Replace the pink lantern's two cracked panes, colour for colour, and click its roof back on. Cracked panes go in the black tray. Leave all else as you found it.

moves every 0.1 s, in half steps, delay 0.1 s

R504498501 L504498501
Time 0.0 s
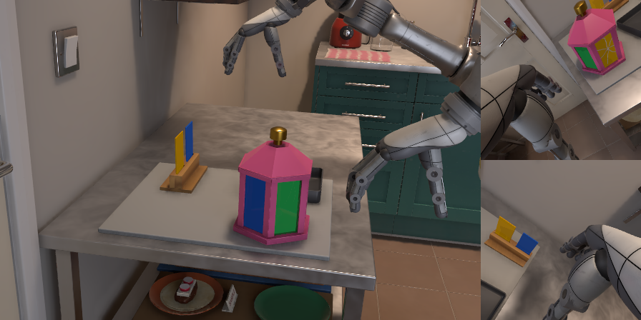C520 R515554557500600500402500519104t509490633i525612635m507613635r489613631e591525620 L564577432500600500598500482104t509510633i525388635m506387635r489387631e650581395

B501504500
B504514500
B507528500
L498502495 B511540500
B513550499
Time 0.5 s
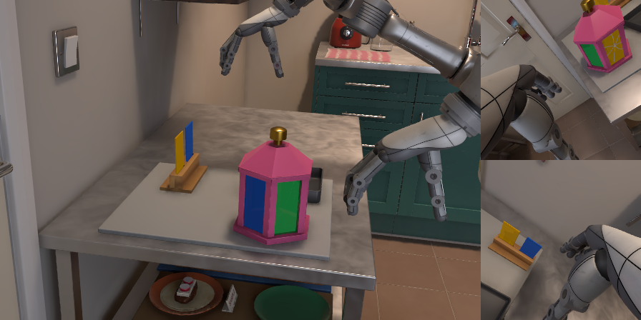C520 R511554549500600500402500519104t509490633i525612635m507613635r489613631e587525611 L560577423500600500598500482104t509510633i525388635m506387635r489387631e646581386

B515556499
B515558499
B515556500
B513550500
B510540500
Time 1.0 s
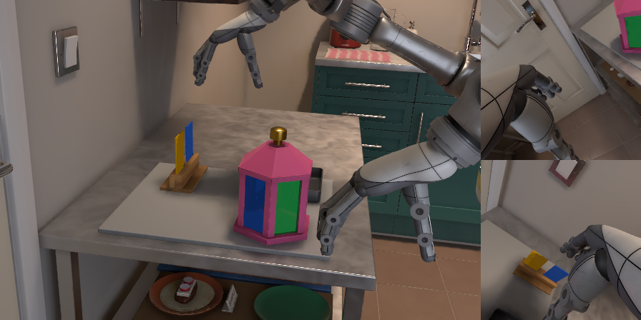C520 R497554521500600500402500519104t509490633i525612635m507613635r489613631e574525585 L546578396500600501598500481104t509510633i525388635m506387635r489387631e632581360

B507527500
B504513500
hold
hold
hold
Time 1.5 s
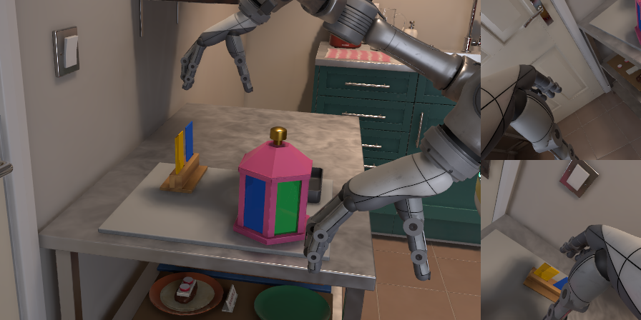C520 R495553516500600500402500519104t509490633i525612635m507613635r489613631e571525579 L543577391500600500598500481104t509510633i525388635m506387635r489387631e629581353

hold
hold
hold
hold
hold
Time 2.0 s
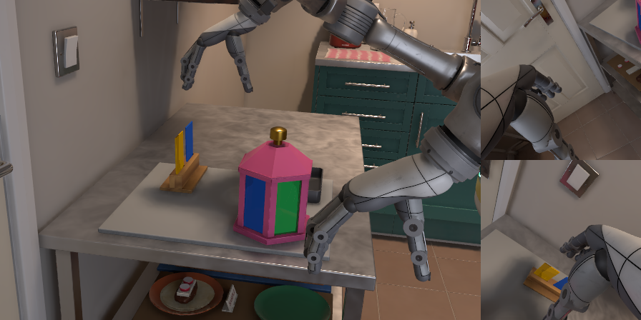C520 R494554515500600500402500519104t509490633i525612635m507613635r489613631e571525578 L543577390500600500598500481104t509510633i525388635m506387635r489387631e629581353

Re505486493
Re514468490
Re521456489
Re522456487
Re522458487
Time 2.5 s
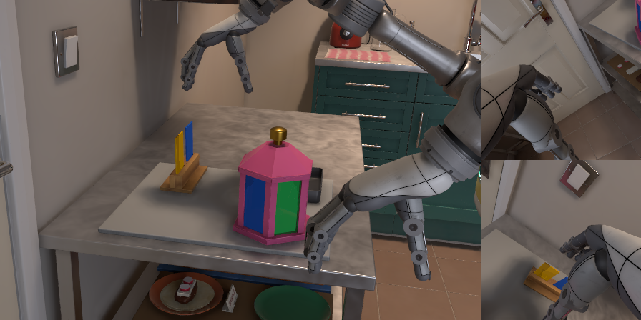C520 R494554515500600500402500519104t509490633i525612635m507613635r489613631e575516577 L543577390500600500598500481104t509510633i525388635m506387635r489387631e629581353

Re521460482
R502498501e523460479
Re518470481
hold
hold
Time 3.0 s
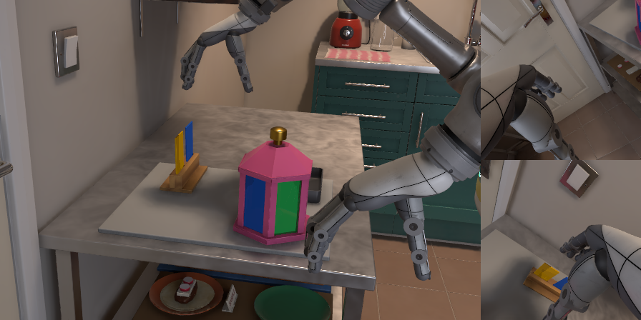C520 R494554515500600500402500519104t509490633i525612635m507613635r489613631e580508574 L543577390500600500598500481104t509510633i525388635m506387635r489387631e629581353

R503498503
L502498501
hold
Rt500498500i500503499m500501500
Rt499491496i500512494m500507496r500503499
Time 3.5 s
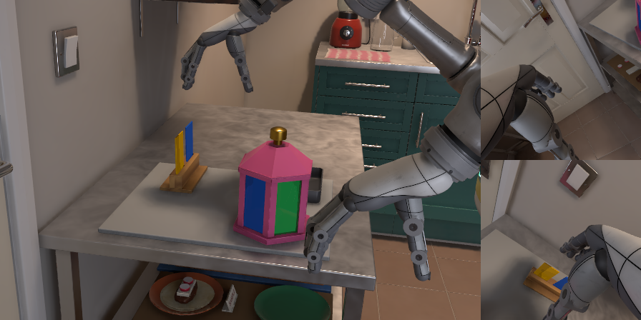C520 R494554515500600500402500519104t509489633i525613635m507613635r489613631e580508574 L543577390500600500598500481104t509510633i525388635m506387635r489387631e629581353

Rt498481490i500522486m500517489r500510494
Rt497476485i500525480m500524482r500518488
Rt498480486i500519483m500522481r500525481
Rt499488490i500511488r500518485
Rm500507494r500509491
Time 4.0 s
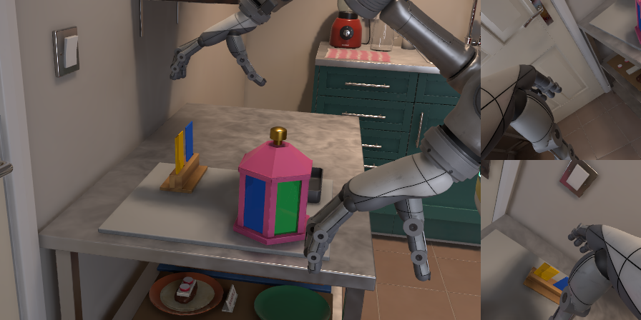C520 R494554515500600500402500519104t506462616i525641614m507640614r489638614e580508574 L543577390500600500598500481104t509510633i525388635m506387635r489387631e629581353

Rr500505495
Rt500501500i500499501m500501500r500501499
R508502501496500501500t500504503i500495505m500496504r500496504 L501492515500504500500
R515510501489500502500t501506504m500494505r500495505 L496486535500510500500
R521520501477500504500t501506504i500494505m500495505r500495505 L489476558500518500500
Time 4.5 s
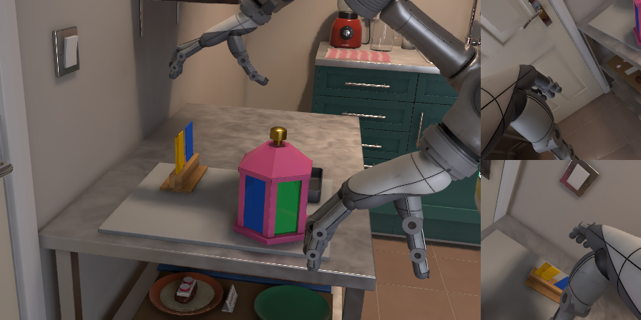C520 R495554515500600498402500519104t506464617i525639615m507641615r489639612e580508575 L543577392500600500598500479104t509510633i525388635m506387635r489387631e629581353

R530528500470500506500i500495505m500495505r500496504 L484468579500524500500
R534532500466500507500t500503502i500497502m500499501 L481464591500528500500
R537532497464500506500t499514508i500492505m500495502 L482462596499530502500
R536534496462500505500t500502501i500498501m500499500e511520568 L482462596501530503500
R536536496462500505500t500497499i500500501m500498502 L479462597502530501500
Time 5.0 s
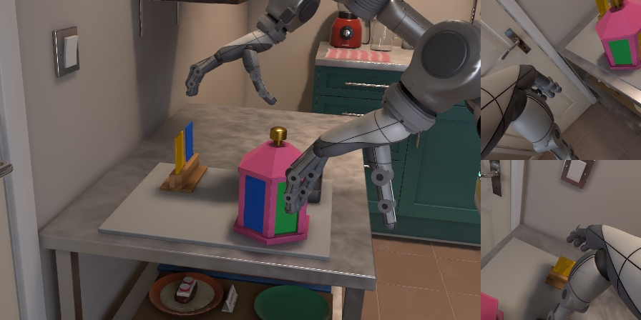C520 R503563513494595468402500519104t507476625i525630622m507633620r489634617e584511595 L538568415500600499589499455104t509510633i525388635m506387635r489387631e619560355

R537536499461500507500i500503499 L479462597502530501500
R537536497461500507500 L479462599502530501500
R537536497462500505500 L480464601504530501500t501496501i500504501m500504500r500504500
R536536496464500506500 L480468601504530501500t501493501i500507501m500507500r500507500e491360571
R536538496464500506500 L478476601503530503500t502490500i500510500m500510500r500510500
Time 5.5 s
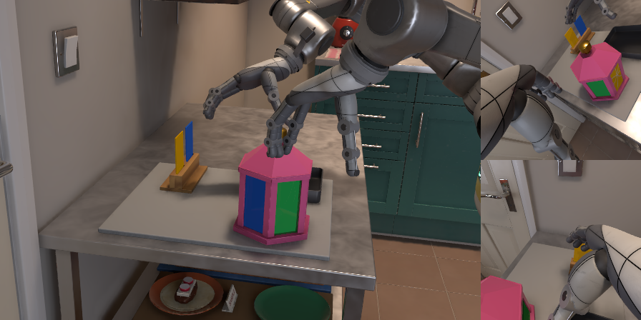C520 R511572510488578439402500519104t506468621i525633621m507633621r489634617e587517609 L532559440501600499574499433099t509506634i525392636m506391635r489390631e616525368

R536538494464500506500 L478484601501532503500t502490500i500510500m500511500r500511500
R536540494464500506500 L477488602502532501500t502490500i500510500m500511500r500511500
R537540492461498507500 L478492607502532501500t502490500i500510500m500511500r500511500
R536540494461500507500 L479496605502532501500t502490500i500510500m500511500r500511500e431472566
R536540494462500505500 L479498599502530501500t502490500i500510500m500511500r500511500e421500552
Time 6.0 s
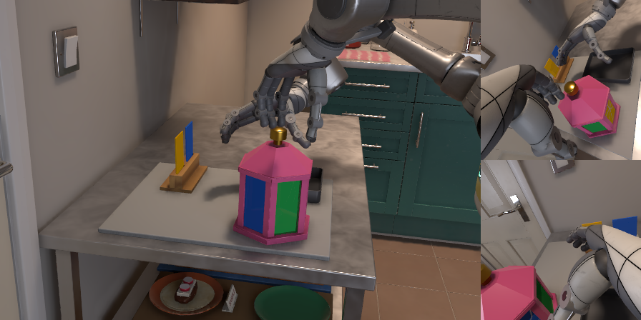C520 R520581507484553417402500518104t506468621i525633621m507633621r489634617e586533621 L526557466500600499552499415066t512490634i525408636m506408635r489408631e605506389

R532538493464500506500 L484500579504526501500t502490500i500510500m500510500r500506500e429514538
R533536491466500507500 L489500560504520501500t501497500i500504500m500505500r500505500e445514529
R528528493470500506500 L496498535502512501500t500498500i500504500m500503500r500504500e464512517
R521520495477500504500 L499498515502504501500t500501500
R514512497486500503500 Lt501489499i500508499m500504500
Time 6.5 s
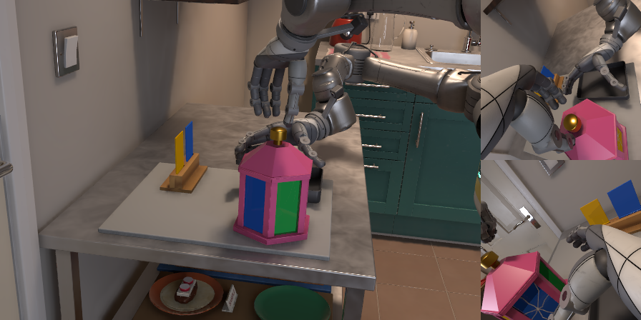C520 R527589505483528406402500518104t506468621i525633621m507633621r489634617e585563629 L523557480500600499539499408049t513483634i525418636m506417635r489417631e593508395

Lt500499500i500501500m500501500
Lt500497500i500501500m500501500
Lt499503500i500497500m500499500
Lt500501500
hold
L504496501
R504498501
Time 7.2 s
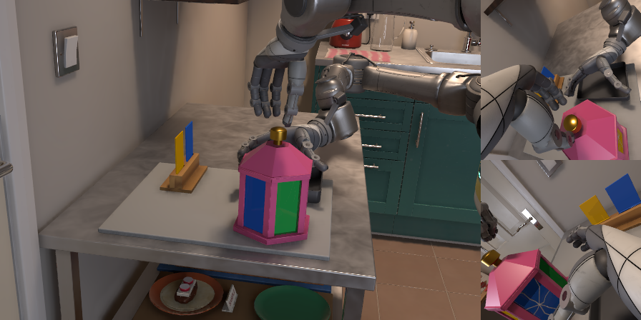C520 R528589505482526405402500518104t506468621i525633621m507633621r489634617e585567629 L523557480500600500539500408045t514480634i525419635m506419635r489417631e593508395

L506496500
hold
hold
L502498501
Rt500501502i500498501m500499501r500499501 L502500501t500498500i500502500m500502500r500502500
R502500494t500503502i500497501m500499500e496518499 L502504501t500499500i500501500m500501500r500504500
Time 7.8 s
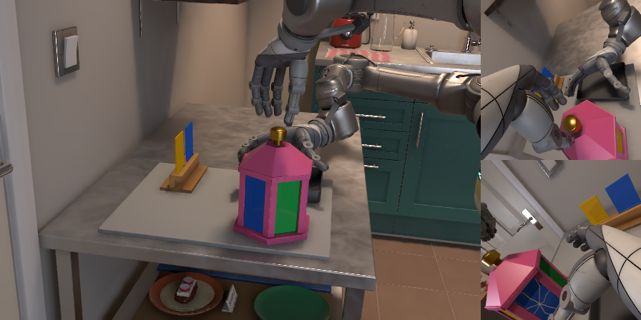C520 R528589505482526405402500518104t506468621i525633621m507633621r489634617e586567629 L523557479500600500540500408045t514480634i525419635m506419635r489418631e593508394

R500500489t499508505i500495503m500498501e493526489 L500508500t500492499i500504499m500502499
R498502487t500501500i500499500m500499500e491528488 L499510502t500499500i500501500m500502500r500501500
R500502487t499505503i500498502m500499501e492524486 L499512502t500498500i500502500m500501500r500501500
R500502487t499496499i500502499m500500501e493524491 L502510501t500489498i499506499m500504499
R500502487i500502499e493530489 L502512501t500500501i500501500m500501500
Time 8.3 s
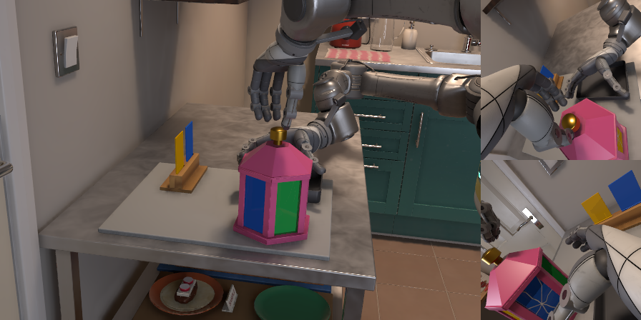C520 R527590502482526405402500518104t507474625i525629623m507631622r489633618e584573627 L523560480500600500539500408038t514476634i525422635m506421635r489421631e593509394

R500502487e493528489 L502512501t500495500i500503500m500502500
R500502489e494526487 L502512501t499506501i501497501m500499501
R500502487t500499499e492518486 L504512501
R500500487e491508484 L504510501
R500500487e491504488 L503512499
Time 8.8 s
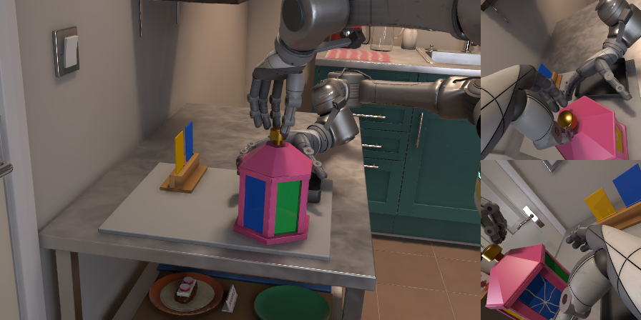C520 R527591498482526405402500518104t506469623i525631622m507632623r489633618e582578624 L523563480500600500539500408036t514475634i525423635m506423635r489422631e593509394

R500500487e491506488 L502510501
R498500487e490504486 L502510501
R498500489 L502510501
R500500489
R500502487
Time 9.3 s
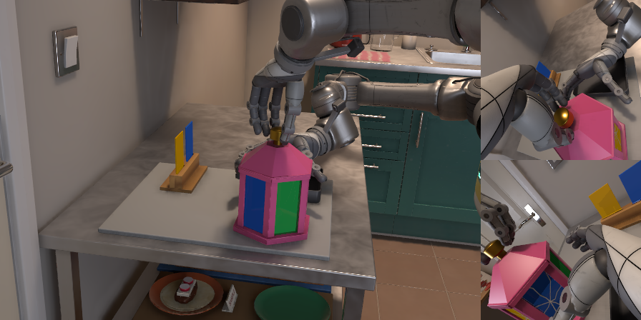C520 R526591495482526405402500518104t506469623i525631622m507632623r489633618e580579621 L522566479500600500540500408037t514476634i525422635m506422635r489422631e592510394

R501500485
R500500487
R500500487
R500500487
R500500487
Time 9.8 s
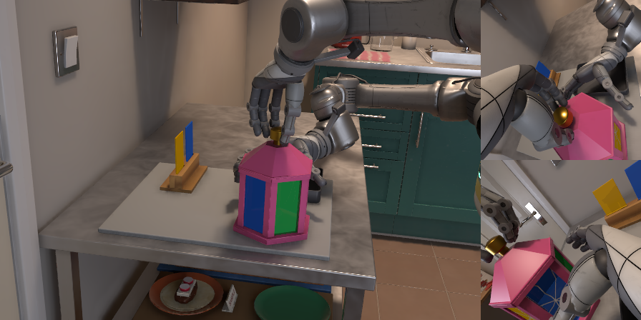C520 R525592491483526405402500518104t506469623i525631622m507632623r489633618e578580618 L522566479500600500539500408037t514476634i525422635m506422635r489422631e592510394

R500500489
R500500489
R500500487
R500500487
R500500487
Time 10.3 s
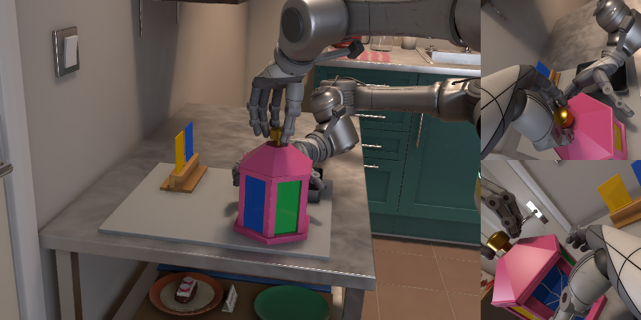C520 R525592488482526405402500518104t506469623i525631622m507632623r489633618e576581615 L522566479500600500539500408037t514476634i525422635m506422635r489422631e592510394

R500500487
R500500489
R500500494
hold
hold
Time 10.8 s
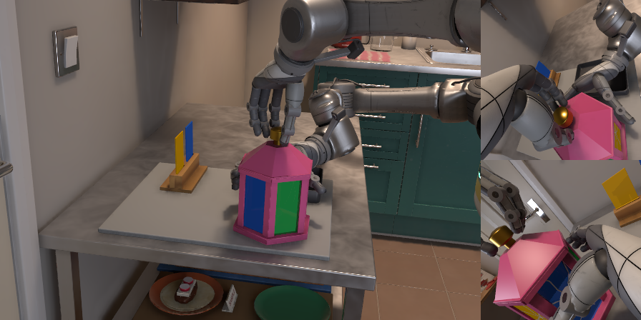C520 R524593485482526405402500518104t506469623i525631622m507632623r489633618e575582612 L522566479500600500539500408037t514476634i525422635m506422635r489422631e592510394

Rt500503502i500499502m500498502r500497502 Lt500498500i500502500m500502500r500502500
Rt501506503i500496504m500495504r500494504 Lt501495500i500505500m500505500r500505500
Ri500495504m500495504 Lm500505500
Ri500493505m500494504r500495504 Lt501496500i500505500m500505500r500505500
Ri500493504m500495503r500496503 Lt501497500i500505500m500505500r500505500
Ri500494504m500495503r500496503 Lt501497500i500505500m500505500r500505500
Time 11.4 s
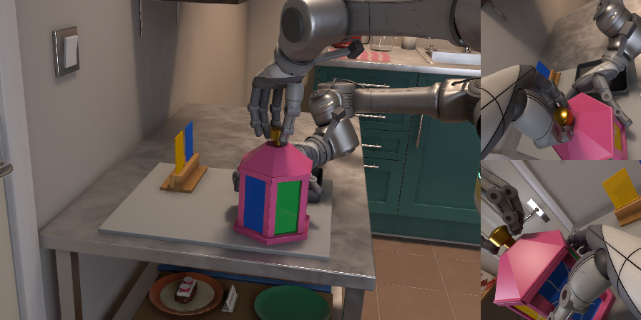C520 R524593485482526405402500518104t507475626i525625627m507625628r489626623e575582613 L522566479500600500539500408027t515471634i525428635m506428635r489428631e592510394

Ri500494504m500495504r500495503 L503498503t500501500i500501500m500505500r500505500
Rt500502500i501500500m500496503r500495503 Lt500494499i499504499m500501499r500505500
Rt501504501i500500499m500495503r500495503 Lt501483495i499508497m500503498
Rt501505501m500494503r500496503 Lt502479494i499510497m500503498
Rt501504501m500499500r500496503 Lt502481494
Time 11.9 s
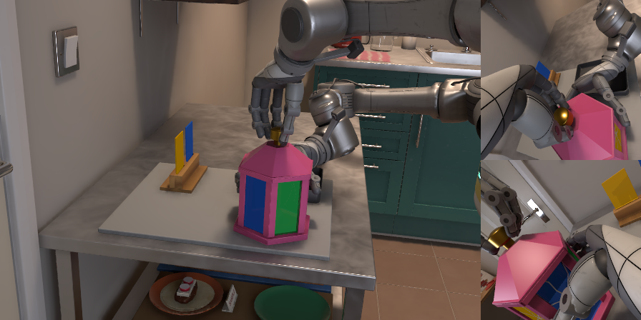C520 R524593485482526405402500518104t507478627i525623629m507619632r489620627e575582613 L523566479500600500539500408024t515471634i525431635m506431635r489434631e592510394

Rt501505503i500501500r500501500 Lt502481494i498511497m500505498r500501500
Rt500505503r500501499 Lt502478494i498512497m500506498
Lt502476493i498514496m500507498
Rt500501500i500498501r500498501 Lt502475491i498515495m500507497
Rt500510502i500492503m500494501r500497501 Lt502474491m500508497
Rt500521504i499487504m500491502r500495501 Lt502474491
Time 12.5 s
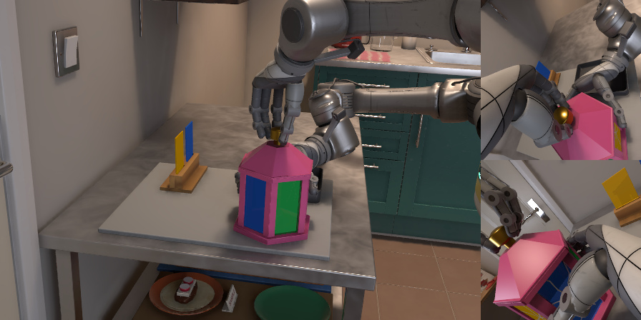C520 R524593485482526405402500518104t508485629i525621629m506618632r489619628e575582613 L523566479500600500539500408022t515469634i525431635m507431635r489436631e592510394

Rt500527505i499485505m500489502r500494502 Lt502474491
Rt499526505r500495501 Lt502474491
Rt499526504i500489503 Lt502474491
Rt499526504i500489503r500495501 Lt502474491
Rt499525504 Lt502474491
Rt499525504 Lt502474491
Rt499532503i500485504m500487501r500494502 Lt503468487i497519493m499509496
R502502501t500546502i499478506m500483502r500492502 L504494501t505457479i496525489m499513494
R502506501t500548501i499477505r500491502 L504490501t506456477i496526488
R502508501t500548501i499476506m499482502 L503482503t506455477i497529488m500515494r500502500
Rt500547501m499481502 L501474503t506455477
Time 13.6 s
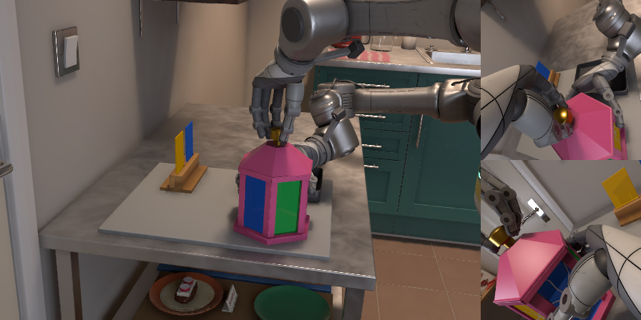C520 R524593485483526405402500518104t509488631i525619629m507619632r489619628e575583613 L523566479500600500539500408021t516468634i521430635m505431635r489436631e592510394

Rt500547500 L501464503t505455477
R499504502t499546500 L502470501t505456478m500516493
Rt499546500r500489503 L500482500t505457478i492529487
Rt499545500m499479502 L500492500t505458478
Rt499546500 Lt505458478i491529487
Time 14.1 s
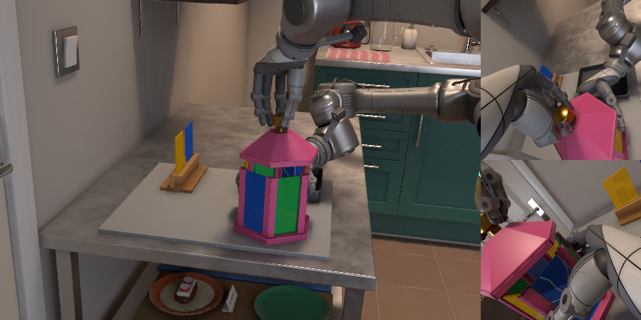C520 R524593485483526405402500518104t509488631i525620629m507620632r489620628e575583613 L523560479500600500539500408019t516466633i531431636m507431635r489438631e593509394

Rt499545500 Lt505458478
Rt499532502i499482505m499486502r500492502 L501498503t505461481i490526489m499515494
R502500501t499509502i500495502m500496501r500498501 L495498502t504466485i491524490m499513495
R502496501t500499500i500501500m500501500r500501500 L487496502t503470488i493522492m499512496
Rr500501499 L483496500t503473489i496521492m500510496
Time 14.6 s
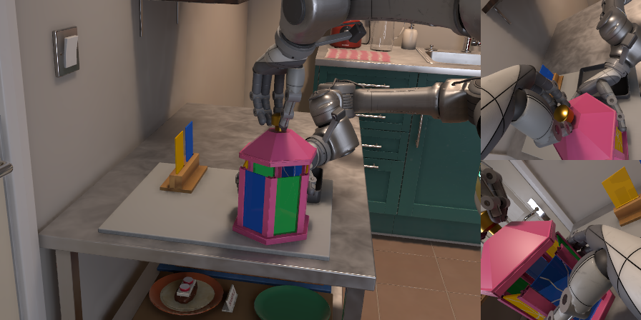C520 R524593485483526405402500518104t509488631i526621629m507620632r490620628e575583613 L522560479500600500540500408020t516466633i527430636m506432635r489438631e593509395

R501496503t500500499i500499500m500500499 L485494501t503475491i496520493
R505496510i500500499m500501499r500501499 L485494501t502476492m500509497
R506496519t500499498i500502497m500504497r500504498 L485494501t502477493i496519494m500508497
R506496525t499491496i500509493m500508493r500507495e511490521 L485496501t502477492i496519493
R506494525t498484494i500512491m499509492r500509493e511488521 L484496503t502478492m501507497
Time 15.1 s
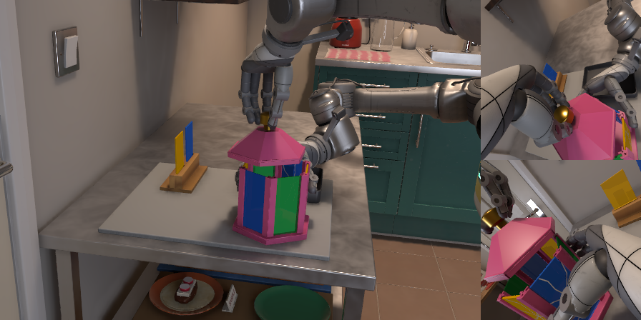C520 R525593488482526405402500518104t508484629i525623627m507623630r489623626e576582615 L517559479500600500539500408020t516467634i526430636m505432635r489438631e590509398

R509494522t498485492i500513490m499510491r499510492e511490521 L484496503t502478492
R507494522t499488492i499512490m499510492r499511491 L485496501t502478493
R507492522t499491492m500510491r499511490 L485494501t502478493i497518494
R505490521t500493494m500509492r500508492 L485494501t502478493m501506498
R507490522m500505494r500505494 L485494501t502478493
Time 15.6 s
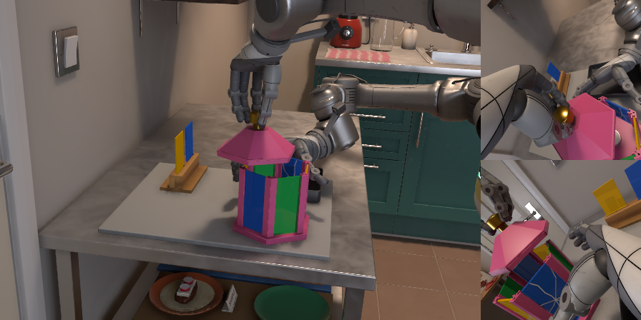C520 R526591493482526405402500518104t506464618i525641613m506639616r488640612e579579620 L512559479500600500540500408020t516468634i526430636m506433635r489438631e587509400

R505488521 L483496500t502478493
R506486519t500499498 L483496500t502478493
R506486519 L487496502t502478493
R505486521 L493496502t502478493
R507486522 Lt502478493
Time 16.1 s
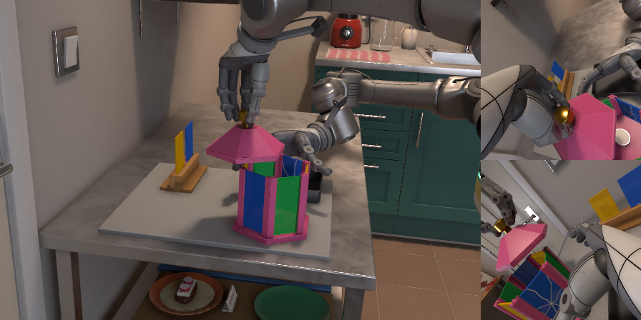C520 R527589498482526405402500518104t506461615i525642612m506643612r488643608e582576625 L507558479500600500539500408021t516468634i527430636m506432635r489438631e584510403

R508486520 Lt502478493
R506486517 Lt502478493
R504486518 Lt502478493
R505488521 Lt502478493
R505488521 Lt502478493i496518494
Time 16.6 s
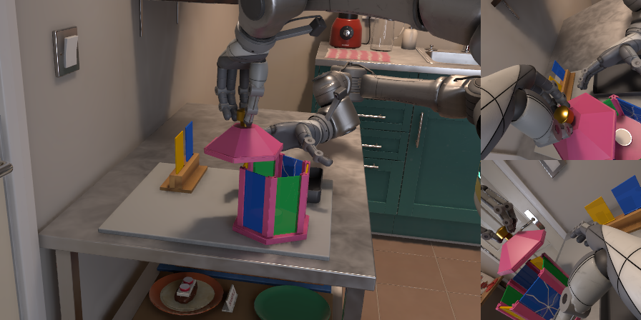C520 R528586503482526405402500518104t506462615i525642612m506643612r488643608e585572629 L507558479500600500540500408021t516468634i527430636m506432635r489438631e584509403

R506486519 Lt502479493
R506486519 Lt502479493
R506486519e513482516 Lt502479493
R506488519e512480515 Lt502479493
R506488517e512484513 Lt502479493
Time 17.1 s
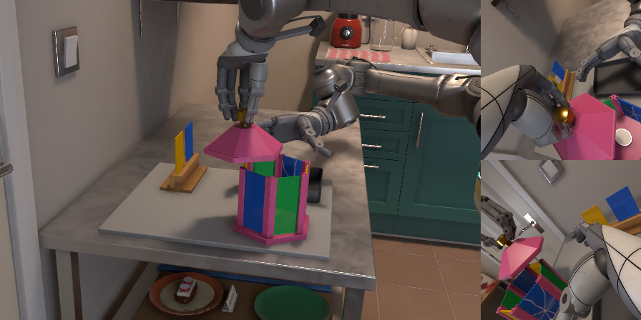C520 R528583508482526405402500518104t506462615i525642612m506643612r488643608e589568633 L507558479500600500540500408021t516468634i527430636m506432635r489438631e584510403

Re505492508 Lt502479493
Lt502479493
Lt502479493
Lt502479493
L503498499t502479493
